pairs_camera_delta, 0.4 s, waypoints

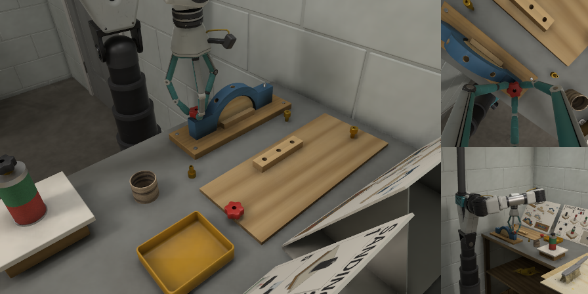R -55 -84 810, 4 78 62, -66 48 -57, 27, tips 0 -20 198, 17 10 198, -17 11 199. Camera 517, -4 -79 -62

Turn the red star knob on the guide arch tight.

position x=+1 y=+0 z=-1 rotation rx=+2.1 ry=+47.0 rz=+37.0 grip=-3 thumb thumb_x=+0 thumb_y=+30 thumb_z=-11 index index_x=-38 index_y=-21 index_z=-19 middle middle_x=+37 middle_y=-23 middle_z=-19
